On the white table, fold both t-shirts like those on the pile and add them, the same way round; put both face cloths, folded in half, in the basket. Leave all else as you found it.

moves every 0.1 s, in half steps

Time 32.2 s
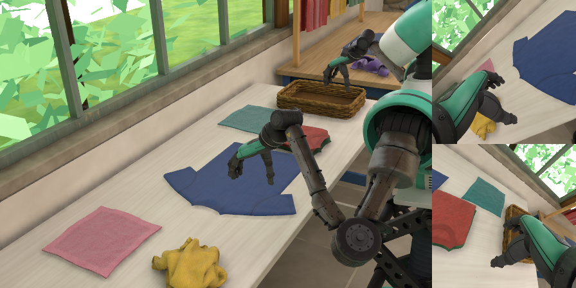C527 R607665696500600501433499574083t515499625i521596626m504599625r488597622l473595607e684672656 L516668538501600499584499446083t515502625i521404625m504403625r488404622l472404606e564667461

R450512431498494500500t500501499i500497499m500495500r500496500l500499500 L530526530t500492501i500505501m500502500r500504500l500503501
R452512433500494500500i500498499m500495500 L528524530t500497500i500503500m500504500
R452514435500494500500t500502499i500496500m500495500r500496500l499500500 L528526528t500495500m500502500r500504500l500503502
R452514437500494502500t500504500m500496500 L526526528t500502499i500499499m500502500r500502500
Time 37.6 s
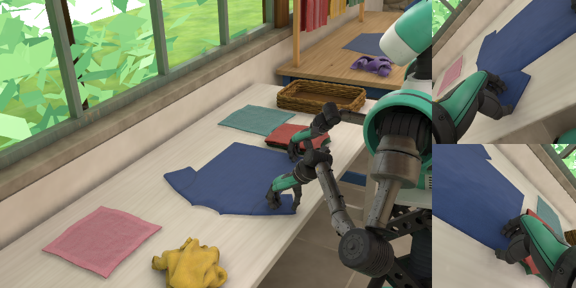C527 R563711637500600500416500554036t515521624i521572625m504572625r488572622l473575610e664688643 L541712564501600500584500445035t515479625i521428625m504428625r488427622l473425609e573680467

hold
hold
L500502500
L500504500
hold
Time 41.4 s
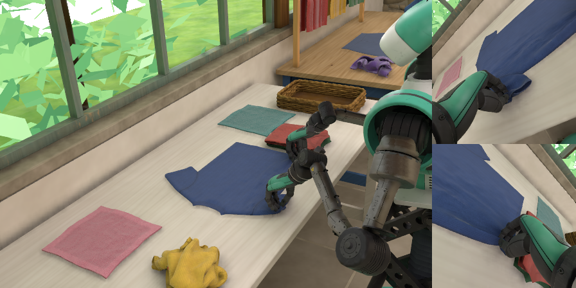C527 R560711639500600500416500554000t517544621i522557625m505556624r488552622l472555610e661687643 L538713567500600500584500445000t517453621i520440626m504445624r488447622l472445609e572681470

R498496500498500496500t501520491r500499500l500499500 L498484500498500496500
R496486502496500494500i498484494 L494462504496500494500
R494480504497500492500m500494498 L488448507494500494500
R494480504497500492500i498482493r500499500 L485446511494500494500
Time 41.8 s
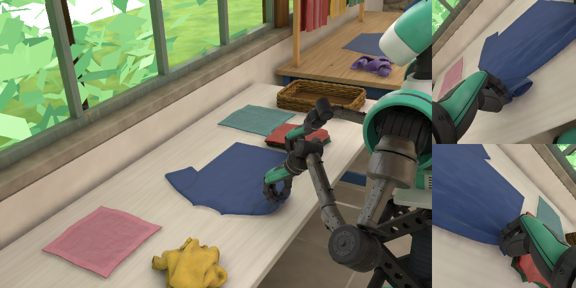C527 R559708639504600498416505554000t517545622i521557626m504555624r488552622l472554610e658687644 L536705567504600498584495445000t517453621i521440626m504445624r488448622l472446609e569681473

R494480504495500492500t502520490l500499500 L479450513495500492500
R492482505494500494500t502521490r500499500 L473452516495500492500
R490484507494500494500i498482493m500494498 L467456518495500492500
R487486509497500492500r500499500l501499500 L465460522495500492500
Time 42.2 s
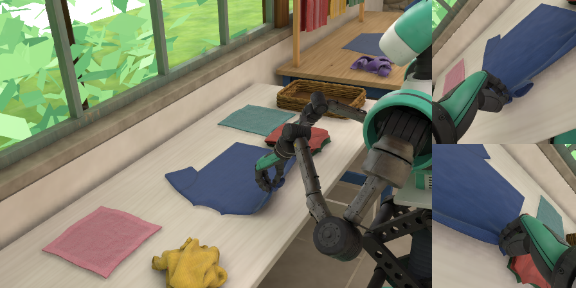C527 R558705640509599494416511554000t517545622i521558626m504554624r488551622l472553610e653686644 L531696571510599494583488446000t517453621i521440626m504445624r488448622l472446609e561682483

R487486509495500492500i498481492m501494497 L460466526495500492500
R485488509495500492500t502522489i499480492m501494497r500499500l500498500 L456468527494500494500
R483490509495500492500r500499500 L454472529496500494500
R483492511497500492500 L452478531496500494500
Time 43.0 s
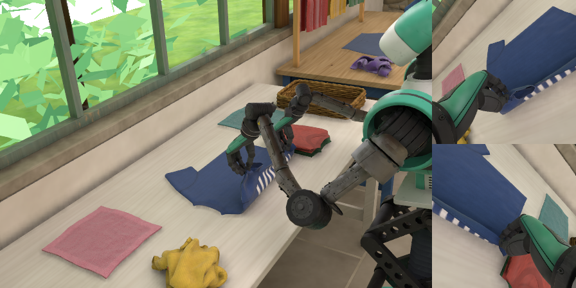C527 R552702644520597487418524552000t516545622i520557626m504554624r488549622l472551610e641682645 L511688584521597486581475447000t517453621i521440626m504445624r488448622l472446609e548675506

R490500507496500494500 L467502520
L488500507
hold
R502500498
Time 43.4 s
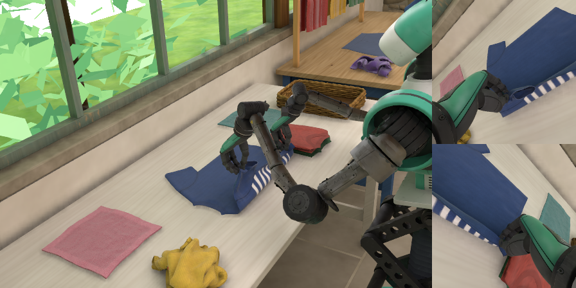C527 R551702645522596486419526552000t516545622i520557626m504554624r488549622l472551610e639681645 L509688585522597486581474447000t517453621i521440626m504445624r488448622l472446609e546674509

L500500500
hold
hold
hold
hold
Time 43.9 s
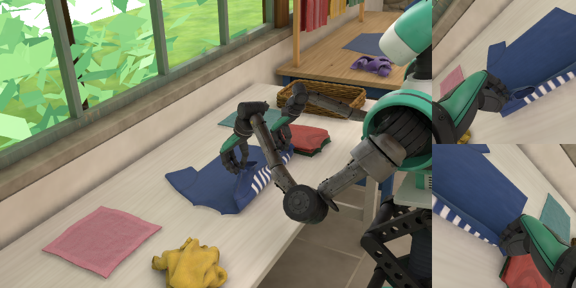C527 R551702645522596486419526552000t516545622i520557626m504554624r488549622l472551610e639681645 L508688585522597486581474447000t517453621i521440626m504445624r488448622l472446609e546674509

R496500504498500496500 L490504505498500498500
R490502507495500492500 L479510513496500494500
R483504509491500487500 L467516522495500492500
R479506513489500483500 L460522526493500490500
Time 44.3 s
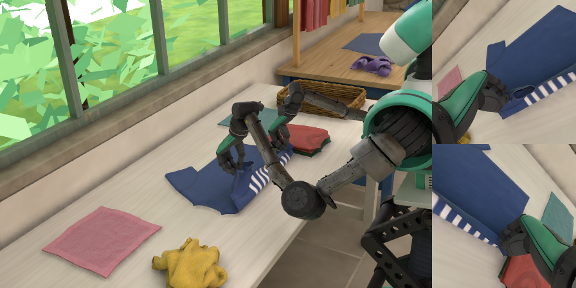C527 R549703646527595482420532551000t516545622i520557626m504554624r488549622l472551610e635679645 L505690588526595484580470448000t517453621i521440626m504445624r488448622l472446609e545672513

R479508513489500481500 L458526527493500490500
R481508513489500481500 L458528527493500490500
R483508511489500483500 L460530526493500490500
R483508511489500483500 L462532524493500490500
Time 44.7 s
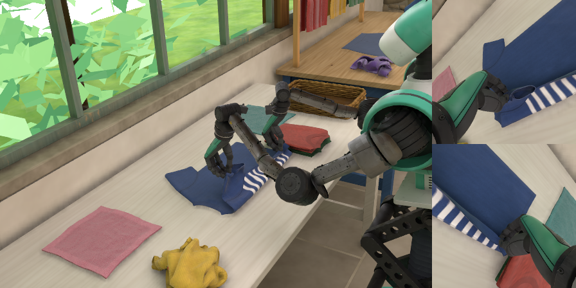C527 R546704648539588475426547548000t516545622i520557626m504554624r488549622l472551610e626674644 L497696593533592479577460450000t517453621i521440626m504445624r488448622l472446609e543666523

R485512509489500481500 L467536522493500490500
R486512507489500481500e462460502 L467538522493500488500
R485512509489500481500e463454508 L467540522493500488500
R487510509489500483500e464452506 L469540520493498490500
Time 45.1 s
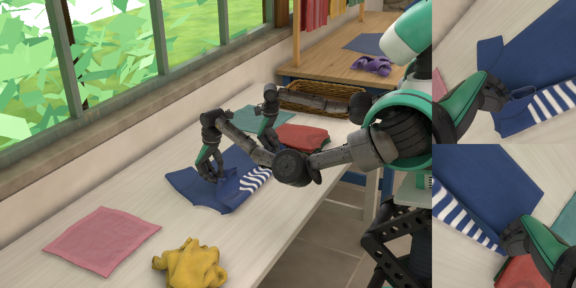C527 R543706650551580468433560543000t516545622i520557626m504554624r488549622l472551610e618666644 L490703597542587473572450452000t517453621i521440626m504445624r488448622l472446609e542658535

R492512507491500487500e470462500 L477536515495498492500
R494506506493500492500e478472497 L485526509496500494500
L494514504
R500500498500500498500
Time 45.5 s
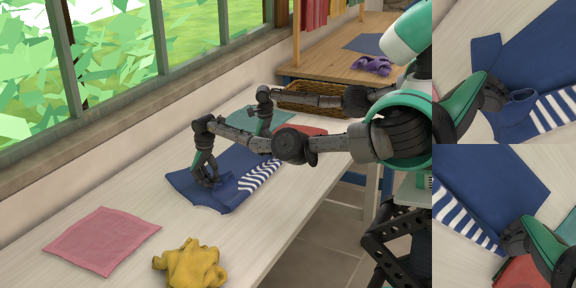C527 R542708651556574463437567539000t516545622i520557626m504554624r488549622l472551610e613661643 L487709599547584471570445454000t517453621i521440626m504445624r488448622l472446609e543649545

hold
hold
hold
hold
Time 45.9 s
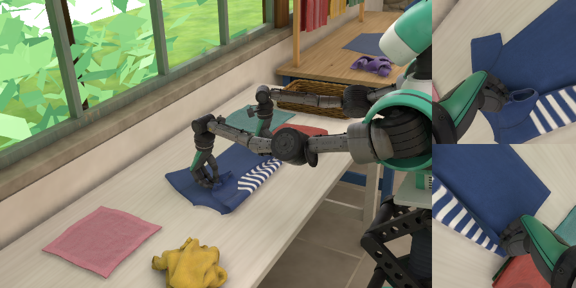C527 R542708650557574464437567540000t516545622i520557626m504554624r488549622l472551610e613661643 L487709599546584471570446454000t517453621i521440626m504445624r488448622l472446609e543649544

R500498502502500504500 L500498500502500502500t501485493i499517494
R500498502503500508500t501513495i501486495m500497499r500503500l500503500e515506515 L498498500504500506500t501488495i500515495m500503499
R498496502507500512500t500498500i501495498m500502500r500507500l500508500 L498498500505500510500t500493497i500512496m500502499r499499500l500498500
R498496500509500515500t499492502i501499499m500504501r500507500l500506500 L498496500507498512500t499504501i500505498m500498500r499495500l500495500
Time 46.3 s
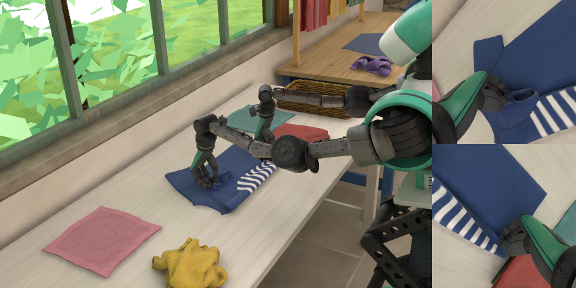C527 R541708651552579467433561542000t517544622i521557626m504555625r488554622l472555609e616662646 L486709600542587473573451452000t517453621i522441626m504445624r487447622l472445609e542653541

R498496500509500515500t498486502i499504498m500508500r500507500l500507500 L498496502507500512500t498514503i499498499m500493501r500493500l501493500
R498496502511500517500t498490502i500503499m500504501 L496496502509500513500t498513503i500500499m500495501r500494500l500494500
R496498502511500517500t499491501i500506500m500505500r500507500l500506500 L496498502509500513500t499514502i500494500m500493501r500493500l500493500
R496498504509500517500t500497500r500505500l500505500 L496498502509500513500t499506501i500497501m500497501r500496500l500496500
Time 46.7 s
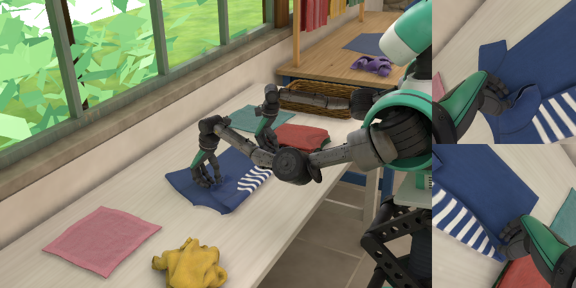C527 R540707652542587473427550547015t514531625i521561625m504561625r488561622l472562609e621666648 L485709600534592479577460450015t515469624i521438625m504438625r487438622l472436609e542660535

R496498502509500515500t500497500i500504501m500504500r500505500l500506500 L496498504509500513500t500505500i500495500m500496500r500495500l500495500
R496498504509502517500i500502500m500502500 L494498504509500515500t500502500
R496500504511500517500t500497500i500503500m500503500r500503500l500504500 L494500504507500514500t500503500i500496500m500497500r500496500l500496500
R496498504511500517500t500498500i500502500 L494500504507500512500
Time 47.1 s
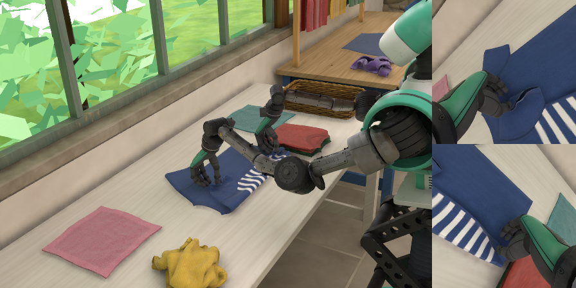C527 R539707653532593480422538550022t515528624i521565625m504565625r488566622l472568610e626669649 L484709602524596484580471448022t515472624i521434625m504434625r487434622l472432609e543664530

R496500504511500515500t500497500i500503500m500503500r500503500l500503500 L494500506509500513500t500503500i500497500m500497500r500497500l500497500
R494500504509500517500 L492500503509500513500
R492500505509500517500t501497500i500503500m500503500r500503500l500503500 L488500507509500513500t500503500i500498500m500497500r500497500l500497500
R488500507509500517500 L485500511509500513500i500498500m500497500
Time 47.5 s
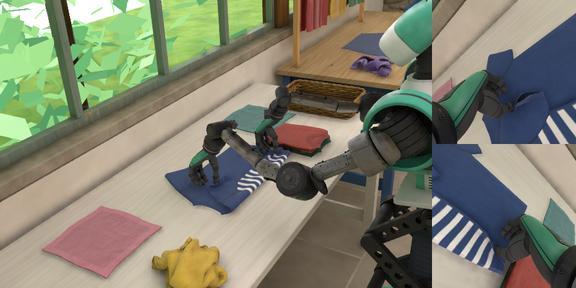C527 R537707654521597486419525552028t515526624i521568625m504568625r488569622l472571610e630671650 L481709603516598491582482446028t515475624i521431625m504431625r487431622l472429609e544667527

R485500509511500515500t500498500i500502500m500502500r500502500l500502500 L481500513509500515500t500502500i500498500r500498500l500498500
R483502511511500517500t500498500i500502500m500502500r500502500l500502500 L479500513509500515500t500503500i500498500m500498500r500498500l500498500
R479500513511500517500t500498500i500502500m500502500r500502500l500502500 L477500513507500514500i500498500r500498500
R479502513509500517500t500498500i500502500m500502500r500502500l500502500 L479500513507498512500i500498500m500498500r500498500l500498500
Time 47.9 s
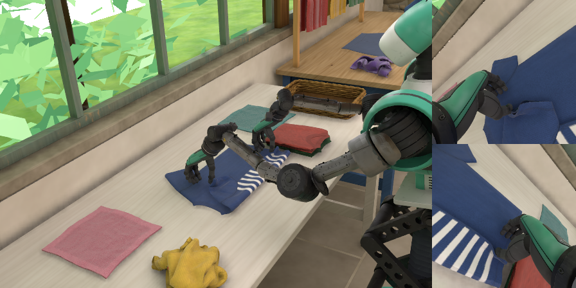C527 R533708656511599493417513554032t515524624i521570625m504570625r488571622l472573610e632672650 L477709606507600496583492445033t515477624i521429625m504429625r487428622l472427609e545668527

R479500513509500517500t500498500i500502500m500502500r500502500l500502500 L481500515507500512500
R481500513509500515500 L483500511507500510500
R481496511509500513500 L485494509505500508500
R481494511507500510500 L486488507504500506500
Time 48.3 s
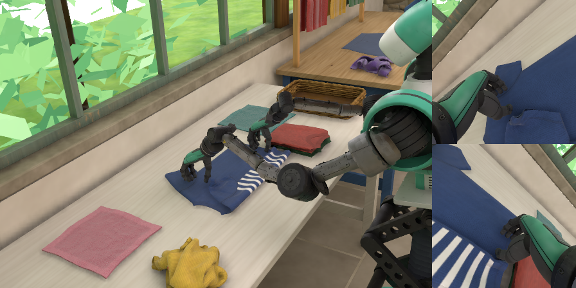C527 R528708659500600500416500554035t515522624i521572625m504572625r488573622l472574610e633673650 L473709609499600501584501445035t515478624i521428625m504428625r487427622l472425609e545668528

R481486511503500508500 L487480509504500504500
R483478511504500506500 L488476507504500504500
R483470511504500504500 L490470507504500504500e490486499
R483464509504500504500 L490466505502500504500
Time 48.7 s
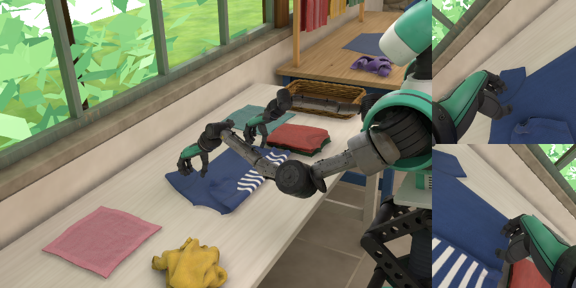C527 R524703662496600503416496554035t515522624i521572625m504572625r488573622l472574610e631672650 L470704610496600503584505445035t515478624i521428625m504428625r487427622l472425609e544666529

R485458509504500504500e487480509 L492460505502500504500
R487456509502500504500 L494458506504500504500
R489462509502500504500 L496466504
R492472505502500504500 L496476502502500502500
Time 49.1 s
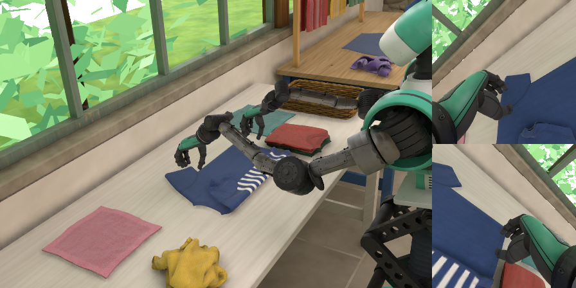C527 R522695664493600504416492554035t515522624i521572625m504572625r488573622l472574610e629668652 L468696611494600505583508445035t515478624i521428625m504428625r487427622l472425609e542663529

R496486502 L498486500
L500494500
hold
hold
B502500500
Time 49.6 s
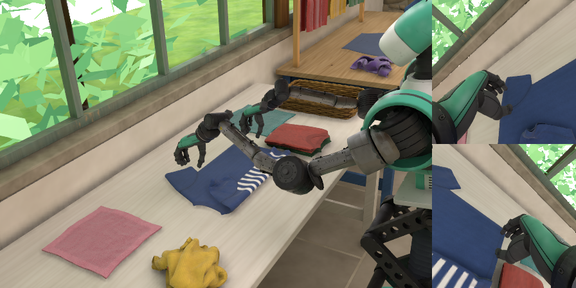C527 R521694664493600505416491554035t515522624i521572625m504572625r488573622l472574610e629668652 L468695611494600505583508445035t515478624i521428625m504428625r487427622l472425609e542663529

B508500500
B516500500
B524500500
B530500500
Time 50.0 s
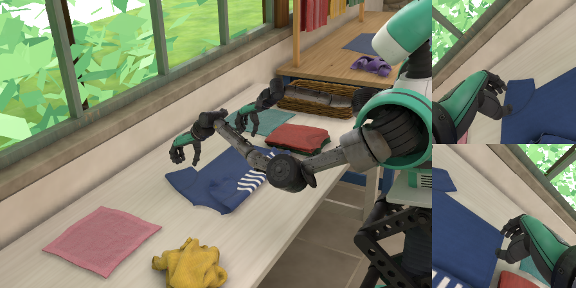C527 R517694667492600505416491554035t515522624i521572625m504572625r488573622l472574610e624668655 L464695614493600505583508445035t515478624i521428625m504428625r487427622l472425609e537663532

B532500500
B531500499
B527500499
B521500500
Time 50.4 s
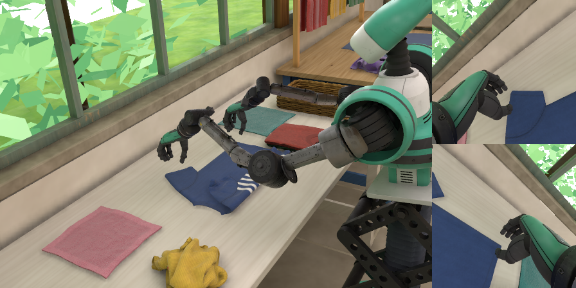C527 R505694675493600505416492554035t515522624i521572625m504572625r488573622l472574610e614668662 L452696623494600505583508445035t515478624i521428625m504428625r487427622l472425609e527663539

B513500500
hold
hold
hold
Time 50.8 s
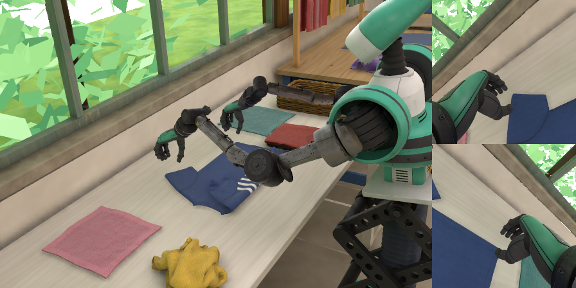C527 R504694676493600505416491554035t515522624i521572625m504572625r488573622l472574610e611668664 L450695623494600505583508445035t515478624i521428625m504428625r487427622l472425609e524663541

hold
hold
hold
hold
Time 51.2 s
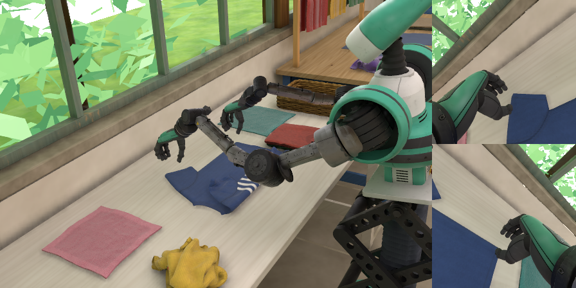C527 R503694676493600505416491554035t515522624i521572625m504572625r488573622l472574610e611668664 L450696624494600505583508445035t515478624i521428625m504428625r487427622l472425609e524663541

hold
R504506496498500498500 L500506502498500498500
R506518494498500496500 L498518506
R508530493496500494500 L497528510496500496500
